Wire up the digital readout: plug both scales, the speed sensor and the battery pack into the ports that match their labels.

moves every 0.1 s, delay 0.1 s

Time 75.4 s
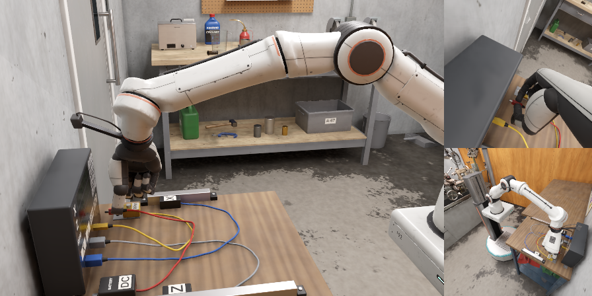C524 R442626448484594469487529595000t524554655i527580657m509564589r486561580l469559573e563531436

R500500500
hold
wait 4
R498499500
R495499500
R495499499
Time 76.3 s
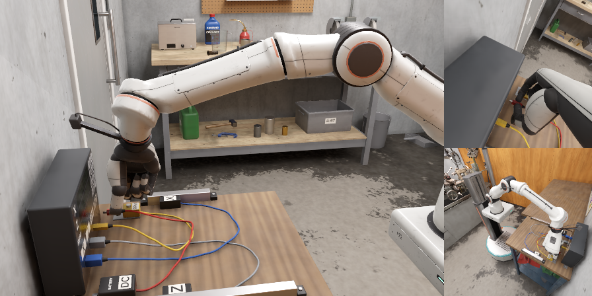C524 R441626448483593469487529595000t524554655i527580657m509564589r486561580l469559573e562532436

R496499499
R498499499
R498499500
R497498500
R497499500
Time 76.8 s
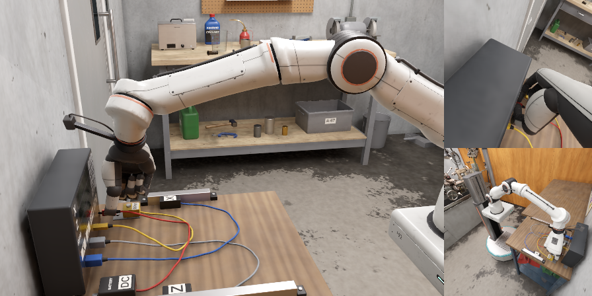C524 R438626447483594469487529595000t524554655i527580657m509564589r486561580l469559573e560536436

R497499499
R497499499
hold
hold
hold
